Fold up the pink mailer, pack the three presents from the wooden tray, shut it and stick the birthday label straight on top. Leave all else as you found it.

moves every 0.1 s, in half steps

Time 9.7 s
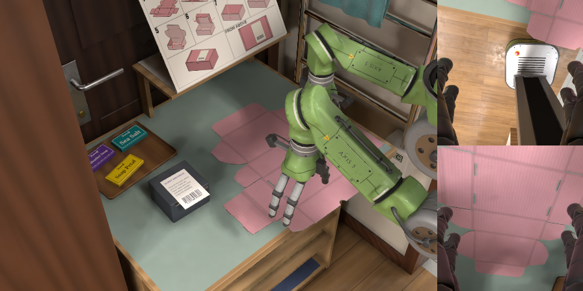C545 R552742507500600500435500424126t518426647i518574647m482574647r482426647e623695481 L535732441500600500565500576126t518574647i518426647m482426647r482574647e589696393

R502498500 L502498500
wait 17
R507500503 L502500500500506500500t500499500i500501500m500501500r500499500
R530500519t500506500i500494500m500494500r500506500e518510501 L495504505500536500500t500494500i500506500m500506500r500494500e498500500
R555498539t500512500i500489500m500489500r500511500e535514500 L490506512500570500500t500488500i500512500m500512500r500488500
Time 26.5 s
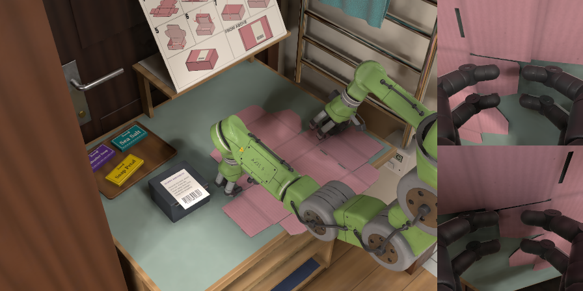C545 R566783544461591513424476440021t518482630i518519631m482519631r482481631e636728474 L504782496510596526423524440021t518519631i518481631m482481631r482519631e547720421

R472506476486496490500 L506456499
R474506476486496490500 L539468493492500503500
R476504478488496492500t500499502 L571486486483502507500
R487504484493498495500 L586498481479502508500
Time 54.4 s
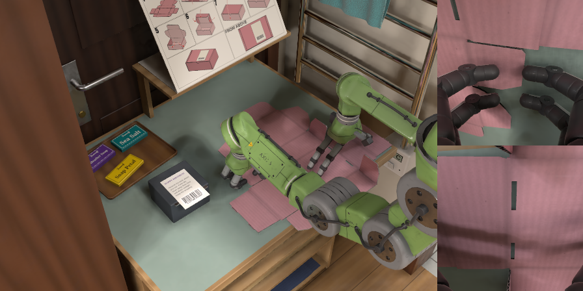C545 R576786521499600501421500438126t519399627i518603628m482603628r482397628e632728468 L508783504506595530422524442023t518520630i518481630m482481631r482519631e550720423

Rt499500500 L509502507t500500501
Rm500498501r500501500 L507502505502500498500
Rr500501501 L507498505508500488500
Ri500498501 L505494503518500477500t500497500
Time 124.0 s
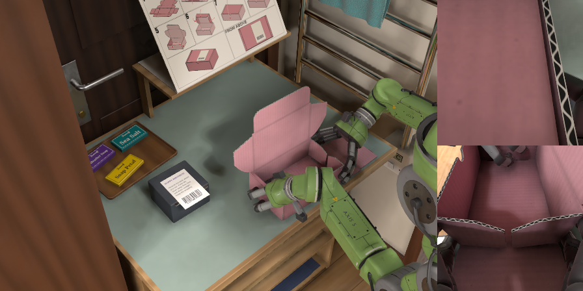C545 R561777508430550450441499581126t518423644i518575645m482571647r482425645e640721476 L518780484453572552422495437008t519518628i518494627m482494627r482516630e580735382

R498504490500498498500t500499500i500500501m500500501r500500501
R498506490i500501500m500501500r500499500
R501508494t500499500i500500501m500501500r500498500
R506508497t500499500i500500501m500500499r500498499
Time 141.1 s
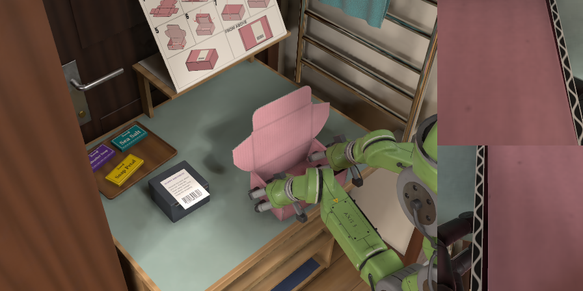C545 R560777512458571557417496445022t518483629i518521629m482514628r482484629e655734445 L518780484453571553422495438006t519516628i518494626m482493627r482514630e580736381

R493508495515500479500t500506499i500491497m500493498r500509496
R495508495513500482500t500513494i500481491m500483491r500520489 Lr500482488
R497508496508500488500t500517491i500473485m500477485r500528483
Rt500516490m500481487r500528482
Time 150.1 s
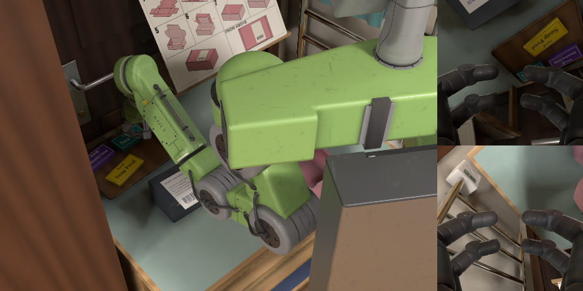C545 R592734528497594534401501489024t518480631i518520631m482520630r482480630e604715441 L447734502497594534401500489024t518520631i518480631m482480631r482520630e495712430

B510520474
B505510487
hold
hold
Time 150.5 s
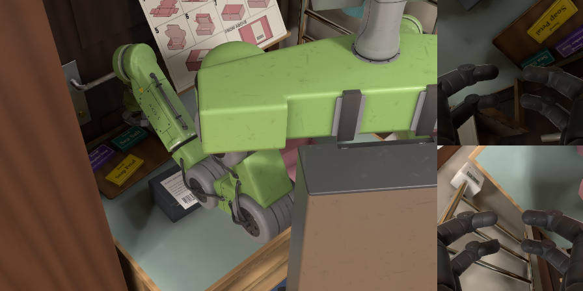C545 R594734528498594534400500494024t518480631i518520631m482520630r482480630e600715441 L447734510498594534400500494024t518520631i518480631m482480631r482520630e491711435

hold
hold
hold
R498502500 L498502500
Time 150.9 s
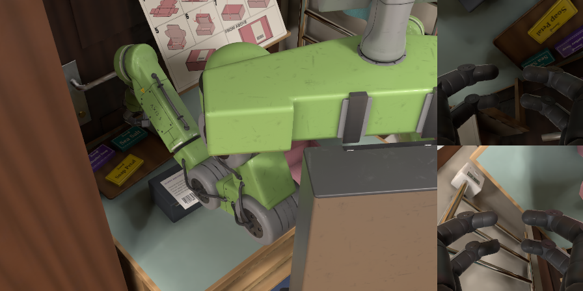C545 R594734528498594534400500494024t518480631i518520631m482520630r482480630e600715441 L447734509498594534400500494024t518520631i518480631m482480631r482520630e491712436

R502512498e500512500 L500510498e500512500
R503526495e500528500 L503526495e500530500
R503542495e500542500 L504542497e500542500
R502552498e500548498 L502550500e502548500
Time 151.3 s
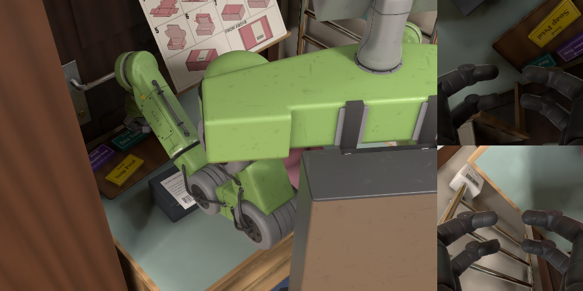C545 R594739528498594534400500494024t518480631i518520631m482520630r482480630e600720441 L447740509498594534400500494024t518520631i518480631m482480631r482520630e491717435

R500552500e500550500 L500550500e500548500
R500548500e500548500 L500548498e500548500
R500538498e500542502 L502540498e500544500
R502524498e501532504 L502524498e498532502
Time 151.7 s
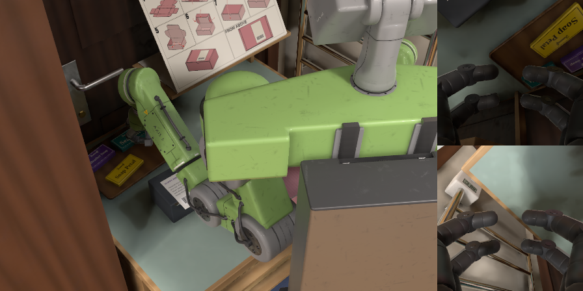C545 R594750528498594534400500494024t518480631i518520631m482520630r482480630e600730440 L447750510498594534400500494024t518520631i518480631m482480631r482520630e491727435

R502508498 L502506498
hold
hold
hold
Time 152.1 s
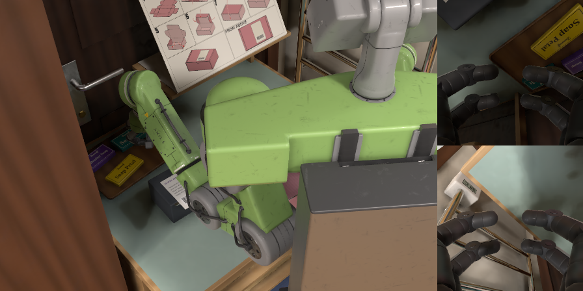C545 R594751528498594534400500494024t518480631i518520631m482520630r482480630e600732441 L447751510498594534400500494024t518520631i518480631m482480631r482520630e491729435

hold
Lt500501501i500499501m500498501r500501501
Lt500510509i500490509m500490509r500510509
Lt500526516i500471517m500471517r500529517
Lt500543515i500455515m500456515r500544515
Lt501543507i500460508m500460508r500540508
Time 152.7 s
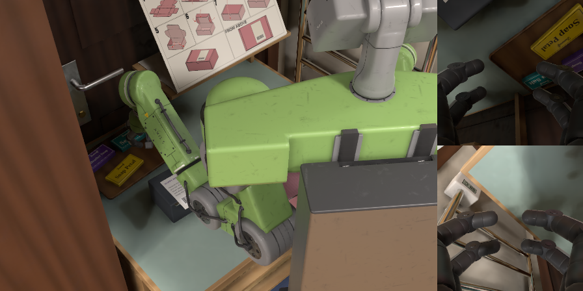C545 R594751528498594534400500494024t518480631i518520631m482520630r482480630e600732441 L447751510498594534400500494074t518545647i518454647m482455647r482546647e491729435

Li500475500m500475500
Lt500513498i500487498m500486498r500514498
Lt500504499
hold
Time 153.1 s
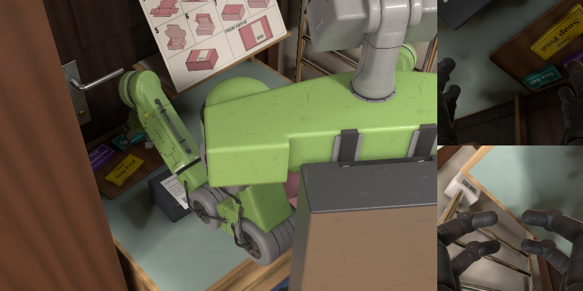C545 R594751528498594534400500494024t518480631i518520631m482520630r482480630e600732441 L447751510498594534400500494126t518573647i518429647m482428647r482572647e491729435

L498500498500502500500t500497500i500501500m500502500r500499500
L472502501490522504500t500488500i500508500m500508500r500492500
L438504507479548506500t500488500i500512500m500512500r500488500
L419504510471564507500t500490500i500511500m500511500r500489500
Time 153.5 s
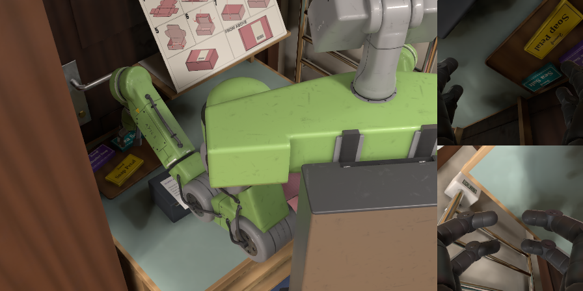C545 R594751528498594535400500494024t518480631i518520631m482520630r482480630e600732441 L441752510502596527401498512114t518564647i518434647m482434647r482566647e485726441

L414504509471566509500t500494499i500510499m500511499r500490499
Re500502500 L428514506475558508500t500495500i500511500m500511500r500489500e446464554
L446532503481546507500t500495500i500511500m500511500r500489500e462482539
L469540499489526506500t500494500i500512500m500512500r500488500e481506520
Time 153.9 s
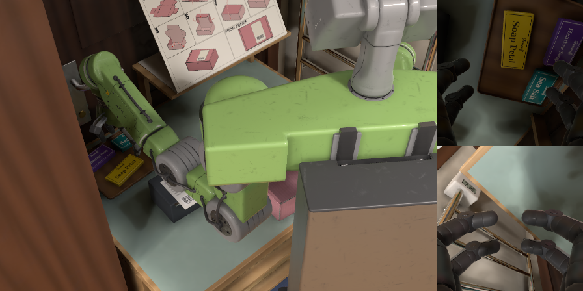C545 R594751528498594534400501494024t518480631i518520631m482520630r482480630e600733441 L425756512505600506415501552093t518557647i518447647m482447647r482553647e472718454

L489542498497510505500t500493500i500510500m500510500r500490500e499520504
L502528498501502504500t500492500i500504500m500505500r500496500
Lt500492500i500503500m500503500r500497500
Lt500502500i500503500m500503500r500497500
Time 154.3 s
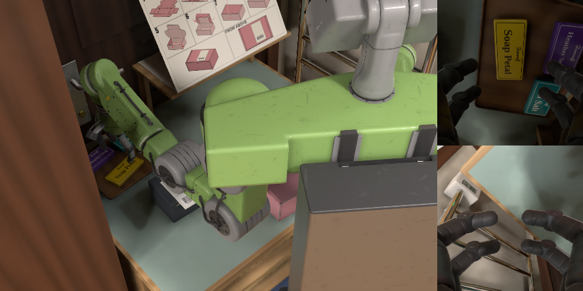C545 R594751528498594534400500494024t518480631i518520631m482520630r482480630e600733441 L423762511503600504417500556076t518547647i518455647m482456647r482545647e472720454

Lt500497500i500514499m500513499r500486499
Lt500499500i500501500m500501500r500499500
Lt500495500m500498500
Lt500497500
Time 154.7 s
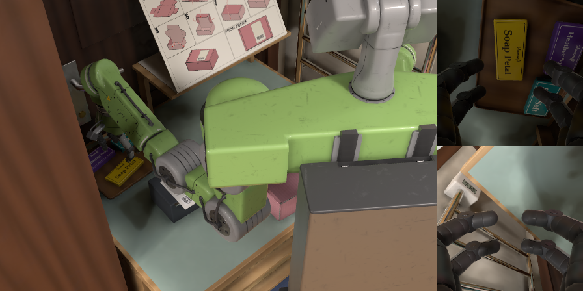C545 R594751528498594534400500494024t518480631i518520631m482520630r482480630e600733441 L423762511503600504417500556069t518546647i518460647m482460647r482540647e472721454

L502496498
hold
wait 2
Rt500499501i500501501m500501501r500499501
Rt500490509i500510509m500510509r500490509
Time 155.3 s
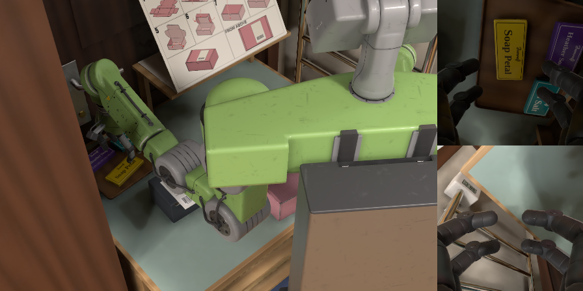C545 R594751528498594534400500494025t518480632i518520631m482520631r482480631e600733441 L423762511503600504417500556070t518544647i518458647m482458647r482543647e472721454

Rt500474516i500529517m500529517r500471517
Rt500457515i500544515m500545515r500455515
Rt500460508i500540508m500540508r500460508
Rt500475501i500525501r500475501
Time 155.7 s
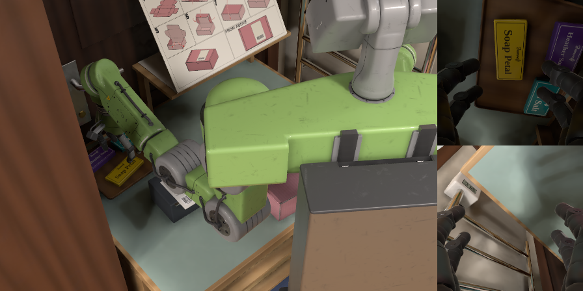C545 R594751528498594534400500494114t518435649i518565648m482565648r482435648e600733441 L423762511503600504417500556070t518544647i518458647m482458647r482543647e472721454

Rt500486498i500514498m500513498r500487498
hold
Rm500504499
Rt500502500i500499500m500499500r500501500
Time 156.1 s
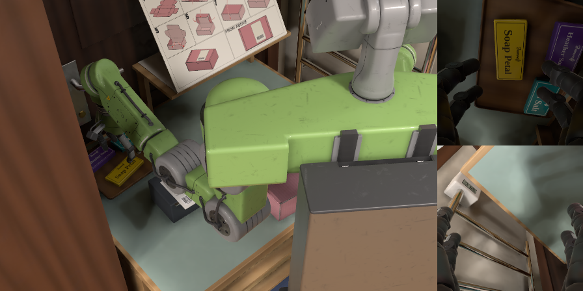C545 R594751528498594534400500494126t518426647i518574647m482573647r482427647e600733441 L423762511503600504417500556070t518544647i518458647m482458647r482543647e472721454

Rt500511500i500493500m500493500r500507500 L499498494
Rt500512500i500488500m500488500r500512500 L496500489t500498500m500501500r500499500
Rt500510499i500490499m500489499r500511499 L496526489t500497500i500505500m500505500r500495500
Rt500507499i500490499m500489499r500510499 L499558494t500499500i500501500m500501500r500499500
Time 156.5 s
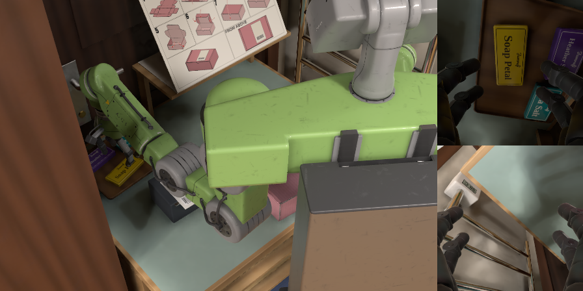C545 R594751528498594534400500494107t518439647i518562647m482561647r482439647e600733441 L422766510503600504417500556066t518542647i518459647m482460647r482541647e472722453

Rt500505500i500490500m500489500r500511500 L502570498t500498500i500504500m500503500r500497500
Rt500505500i500488500m500488500r500512500 L502560498t500499500i500499500m500499500r500501500
Rt500505500i500488500m500487500r500512500 L502546498
Rt500507500i500489500m500488500r500512500 L502532498
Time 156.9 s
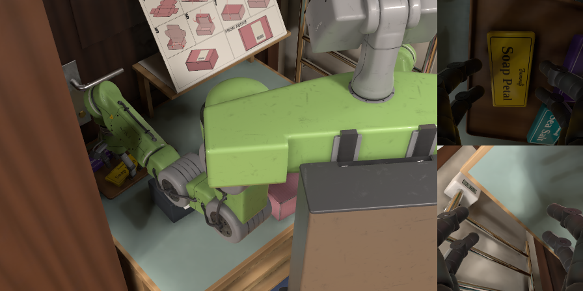C545 R594751528498594534400500494086t518446647i518548647m482546646r482453647e600733441 L422779510503600504417500556065t518541647i518460647m482460647r482541647e473729452

Rt500508500i500488500m500488500r500512500 L502516498
Rt500509500i500488500m500488500r500512500
Rt500509500i500488500m500488500r500512500
Rt500509500i500488500m500488500r500512500 Lt500498500i500502500m500502500r500498500
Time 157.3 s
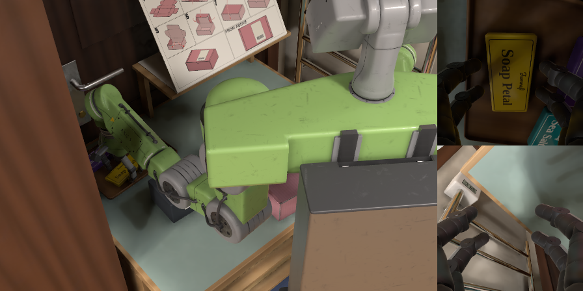C545 R594751528498594534400500494062t518457647i518535647m482533647r482467647e600733441 L422780510503600504417500556065t518541647i518459647m482459647r482541647e473731452

Rt500509500i500488500m500489500r500512500 Lt500495500i500505500m500505500r500495500
Rt500512500i500493500m500495500r500505500
Rt500512500i500494500m500495500r500505500 Lt500495500i500505500m500505500r500495500
Rt500512500i500496500 Lt500495500i500505500m500505500r500495500
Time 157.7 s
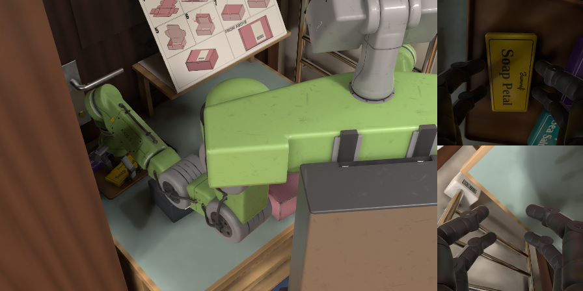C545 R594751528498594534400500494039t518470647i518525647m482525647r482475647e600733441 L422780510503600504417500556055t518535647i518464647m482465647r482536647e473731452

Rt500502499i500494499m500494499r500507499 Lt500495500i500505500m500505500r500495500
Rt500501500i500498500m500499500r500501500 Lt500494500i500505500m500505500r500495500
Rt500502500i500498500m500498500r500502500 Lt500499500i500505500m500505500r500495500
Rt500509499i500491498m500492498r500508498 Lt500496499i500506499m500506499r500494499
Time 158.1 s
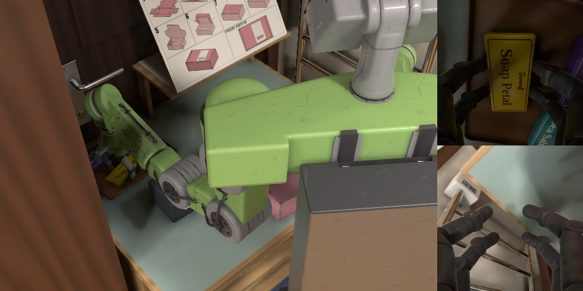C545 R594751528498594534400500494032t518474647i518522647m482522646r482478646e600733441 L422780510503600504417500556049t518532647i518467647m482467647r482533647e473731452

Rt500503500i500501500m500501500r500499500 Lt500490497i500514497m500514497r500487497
Rt500501500 L502500500t500484495i500521494m500521494r500479494
Lt500485496i500521494r500479494
hold
L502498498
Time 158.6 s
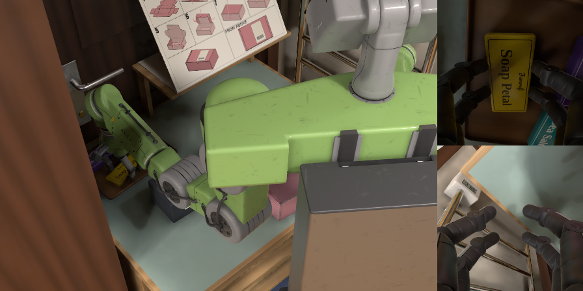C545 R594751528498594534400500494030t518477646i518523646m482522646r482478646e600733441 L422780510503600504417500556046t518530646i518468646m482469646r482531646e473731452

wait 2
L502490498
L500478500
L487458508
L469440518500502500500
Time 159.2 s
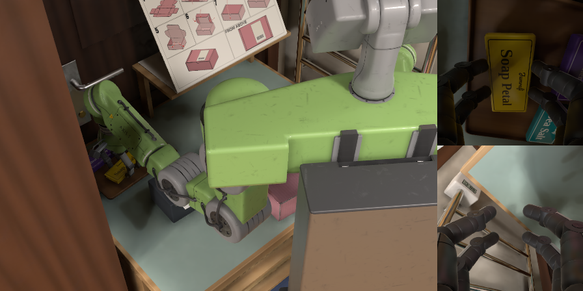C545 R594751528498594534400500494030t518477646i518523646m482522646r482478646e600733441 L421776510503600504417500556046t518530646i518468646m482469646r482531646e472728453

L441452533500506500500
L419482546500510500500
L422498544500508500500
L441500535502506502500
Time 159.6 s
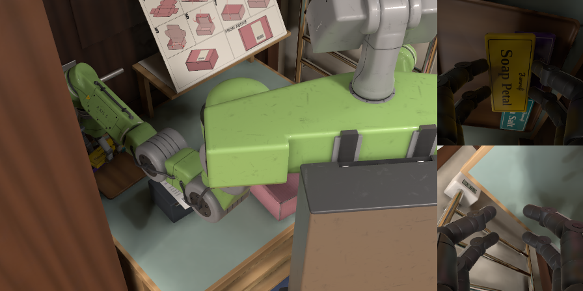C545 R594751528498594534400500494030t518477646i518523646m482522646r482478646e600733441 L407770519504600503420502560046t518530646i518468646m482469646r482531646e459718463

L467498518503504504500
hold
hold
hold
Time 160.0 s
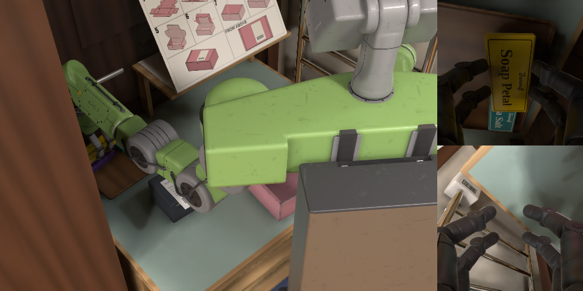C545 R594751528498594534400500494030t518477646i518523646m482522646r482478646e600733441 L402770521504600504421500562046t518530646i518468646m482469646r482531646e455716466

L502512500
L500526500
L502524498
L502514498t500490498i500516497m500515497r500485497
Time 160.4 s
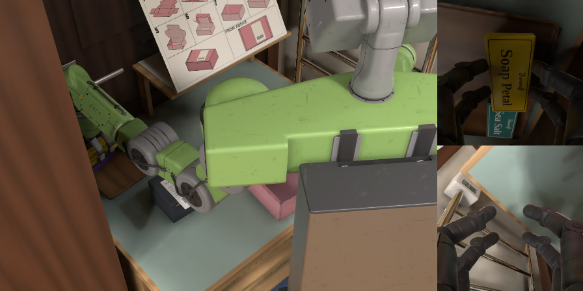C545 R594751528498594534400501494030t518477646i518523646m482522646r482478646e600733441 L402774522503600504421500562046t518530646i518468646m482469646r482531646e456718466

Lt500497499i500505499m500505499r500495499
Lt500501500i500499500m500499500r500501500
Lt500501500i500499500m500499500r500501500
Lt500501500i500498500m500498500r500501500
Lt500502500i500498500m500498500r500502500
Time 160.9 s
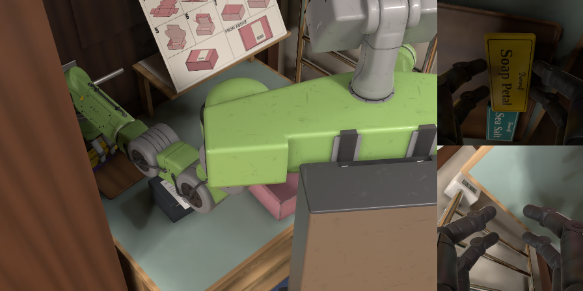C545 R594751528498594534400500494030t518477646i518523646m482522646r482478646e600733441 L402775522503600504421500562050t518532646i518466647m482467646r482533646e456719465

Lt500506500i500495500m500495500r500505500
Lt500509500i500492500m500492500r500508500
Lt500507500i500494500
Lm500496500
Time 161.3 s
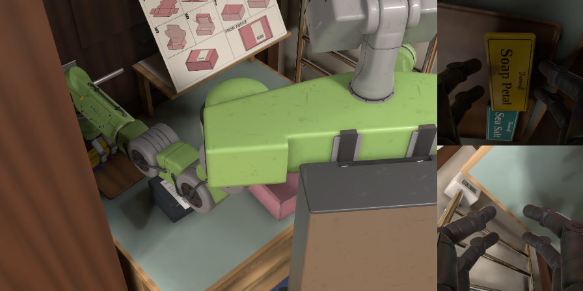C545 R594751528498594534400500494030t518477646i518523646m482522646r482478646e600733441 L402775522503600504421500562065t518540646i518460647m482460647r482539646e456719465

hold
hold
L502494498
L502478498
L509462503t500503500i500497500m500497500r500503500
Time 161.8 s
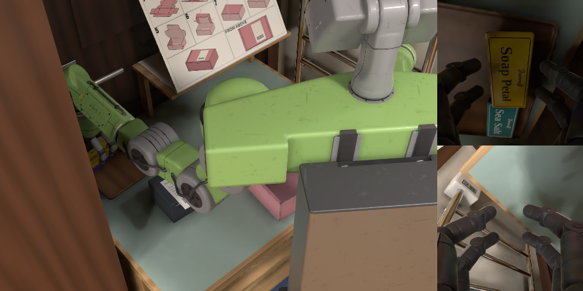C545 R594751528498594534400501494030t518477646i518523646m482522646r482478646e600733441 L402773522503600504421500562066t518541646i518459647m482459646r482541646e456718465

L535468526500504502500
L566482554502508502500
L581494567503510504500
L578502566503512504500
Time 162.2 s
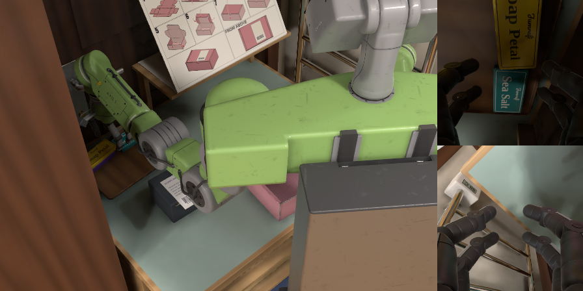C545 R594751528498594534400501494030t518477646i518523646m482522646r482478646e600733441 L415770533501600506425497566072t518544646i518456647m482456646r482544646e462717469

L564502554505510503500
L545502537504508501500
L523500518502504502500
hold
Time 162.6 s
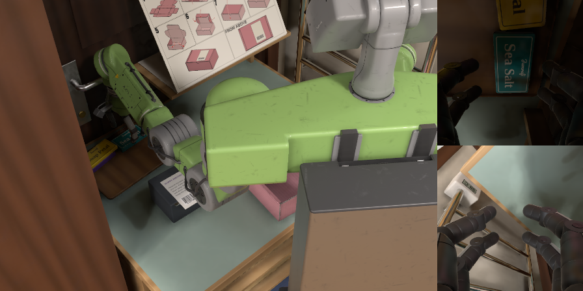C545 R594751528498594534400501494030t518477646i518523646m482522646r482478646e600733441 L423770540499600507428495570072t518544646i518456647m482456646r482544646e467718473

hold
hold
L501512504t500498500i500502500m500502500r500498500
L498524511t500495500i500506500m500506500r500494500
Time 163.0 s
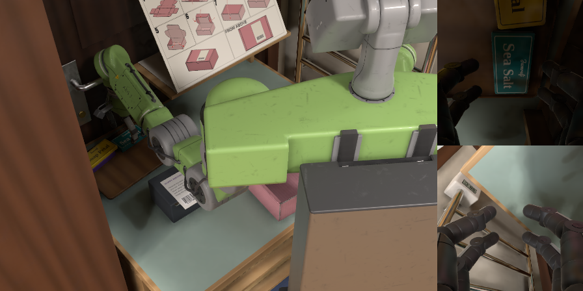C545 R594751528498594534400500494030t518477646i518523646m482522646r482478646e600733441 L423772541500600507428495570070t518543646i518457647m482457646r482543646e467718473

L499530508t500498500i500502500m500502500r500498500
L500530502t500495500i500507500m500507500r500493500
L502526498t500501500i500499500m500499500r500501500
L502520498
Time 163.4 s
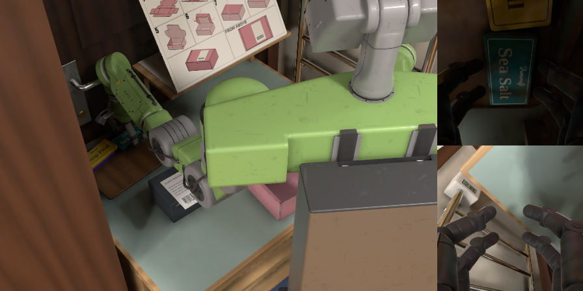C545 R594751528498594534400500494030t518477646i518523646m482522646r482478646e600733441 L423779542500600507428495570063t518540646i518461647m482461647r482539646e466720474

hold
L502502498r500502500
L502500498t500497500i500503500m500503500r500497500
Lt500495500i500505500m500505500r500495500
Lt500495500
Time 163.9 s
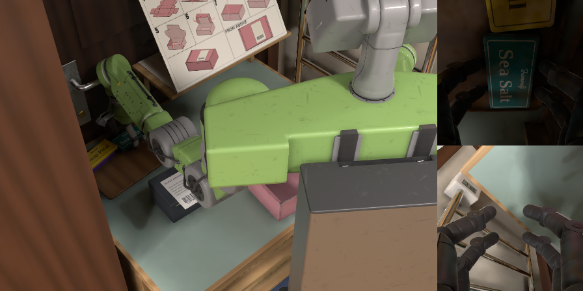C545 R594751528498594534400500494030t518477646i518523646m482522646r482478646e600733441 L423780542500600507428495570064t518540646i518460646m482460646r482540646e466721474

Lt500495500i500505500m500505500r500495500
Lt500495500i500505500m500505500r500495500
Lt500495500i500505500m500505500r500495500
Lt500501500i500505500m500500501r500500501
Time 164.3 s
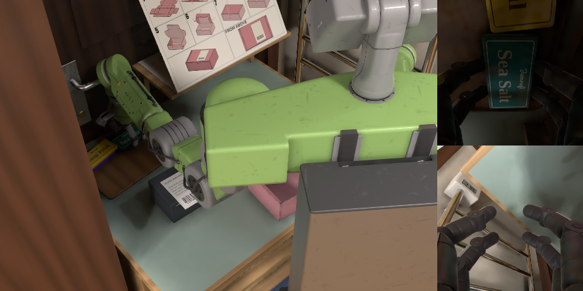C545 R594751528498594534400500494030t518477646i518523646m482522646r482478646e600733441 L423780542500600507428495570054t518535647i518465646m482465647r482535647e466721474

Lt500498500i500504500m500504500r500496500
Lt500492498i500511498m500512497r500488497
Lt500485497i500518496m500520495r500480495
Lt500485496i500521495m500522494r500478494
hold
Lt500486497
Lr500480495
hold
L502496500
L504488499
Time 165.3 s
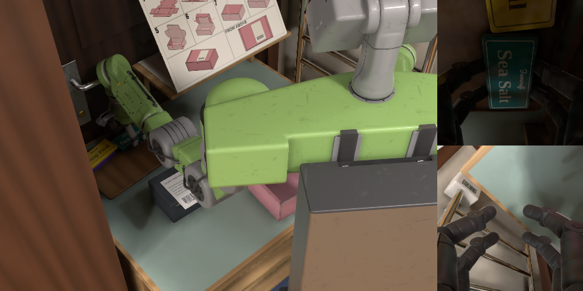C545 R594751528498594534400500494030t518477646i518523646m482522646r482478646e600733441 L423780542500600507428495570051t518533646i518466646m482466646r482533646e466721474

L506474497
L512452486
L516440473
L493454461500494500500
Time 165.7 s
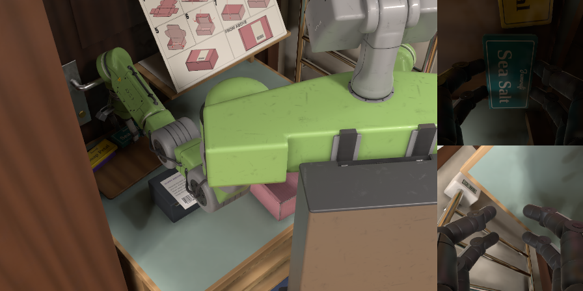C545 R594751528498594534400501494030t518477646i518523646m482522646r482478646e600733441 L424772540499600508428494570051t518533646i518466646m482466646r482533646e468720471

L463476452500490498500
L446492446500488498500
L440496447500488500500
L439498452498492500500
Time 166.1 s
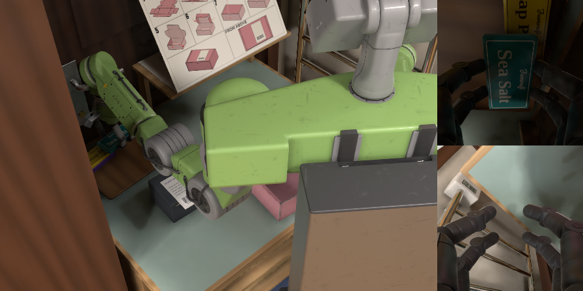C545 R594751528498594534400500494030t518477646i518523646m482522646r482478646e600733441 L414769529499600508423494563050t518533646i518466646m482466646r482533646e464720466

L440498456498496500500
L450496466
L463496476
L482496487
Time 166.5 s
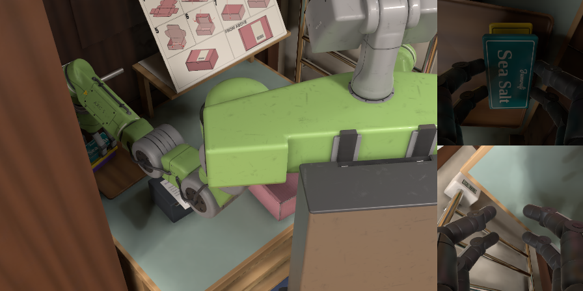C545 R594751528498594534400500494030t518477646i518523646m482522646r482478646e600733441 L403769522499600507422495562050t518533646i518466646m482466646r482533646e458718464

hold
hold
hold
hold
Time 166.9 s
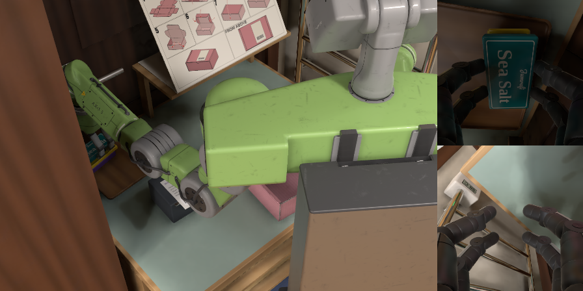C545 R594751528498594534400500494030t518477646i518523646m482522646r482478646e600733441 L402769522499600507422495562050t518533646i518466646m482466646r482533646e458718464

L502506498
L502514498
L502514498
L502510498t500490498i500515497m500516497r500485497
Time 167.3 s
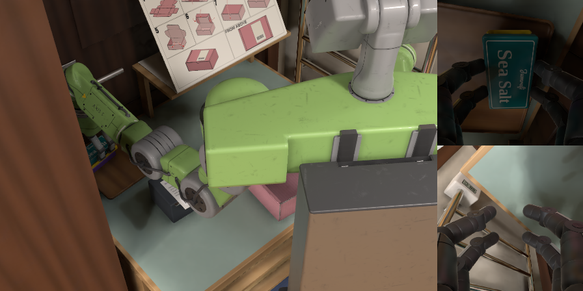C545 R594751528498594534400501494030t518477646i518523646m482522646r482478646e600733441 L402771522499600507422495562050t518533646i518466646m482466646r482533646e458719464

Lt500497499i500505499m500506499r500495499
Lt500501500i500499500m500499500r500501500
Lt500501500i500499500m500499500r500501500
Lt500501500i500498500m500498500r500501500
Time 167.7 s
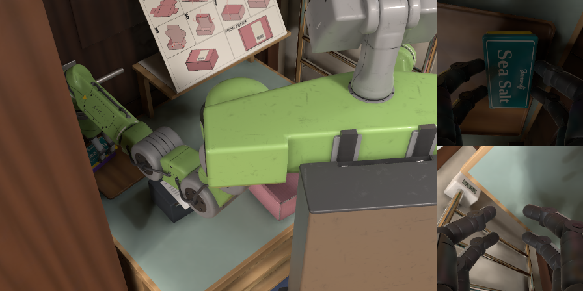C545 R594751528498594534400500494030t518477646i518523646m482522646r482478646e600733441 L402772521499600507422495562054t518535646i518464646m482464647r482535646e458720464

Lt500502500i500498500m500498500r500502500
Lt500506500i500494500m500495500r500506500
Lt500507500i500494500m500494500r500507500
Li500496500
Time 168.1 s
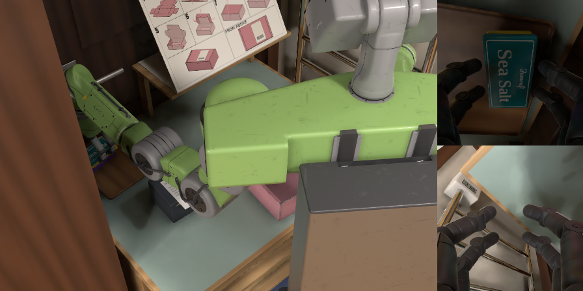C545 R594751528498594534400500494030t518477646i518523646m482522646r482478646e600733441 L402772521499600507422495562065t518541646i518459646m482460647r482540646e458720464

hold
L502500498m500499500r500501500
L502508498502500498500
L502516500501500496500
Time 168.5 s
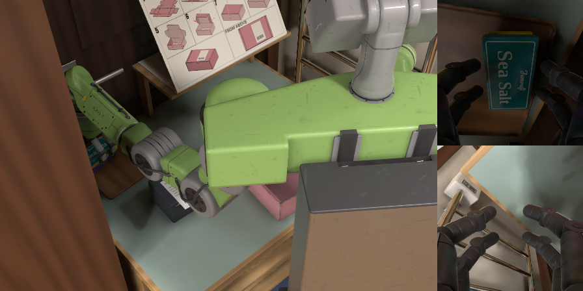C545 R594751528498594534400500494030t518477646i518523646m482522646r482478646e600733441 L402774521500600508422495562067t518542646i518458646m482458647r482542646e458720464

L502520500501500496500
L502520498501500496500
L502522498
L502518498499500496500
